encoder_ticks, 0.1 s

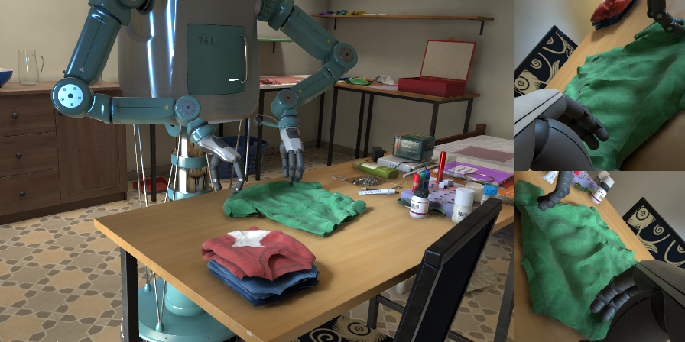R joints 1 32 -54 119 -11 -59 44, 297 -87 41, 5 2 -100, 92 39 5, 36, tips 15 22 124, 21 72 125, 4 73 125. L joints 50 45 -109 119 -9 -60 88, 316 126 42, 4 -2 -100, -92 39 -5, 36, tips 15 -22 124, 21 -73 125, 4 -73 125. Torso joints 377. Base. Camera 1246 -840 440, -71 64 -28, 66 75 4
2058,2413,1432,3402,1921,1379,2548,36,15,22,124,21,72,125,4,73,125,2616,2559,812,3401,1941,1366,3054,36,15,-22,124,21,-73,125,4,-73,125,377,0,0,2048

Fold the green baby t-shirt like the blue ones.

2105,2446,1423,3437,2006,1352,2502,40,15,19,124,21,74,125,4,75,125,2671,2593,802,3429,2000,1414,2999,40,15,-19,124,21,-75,125,4,-75,125,377,0,0,2048
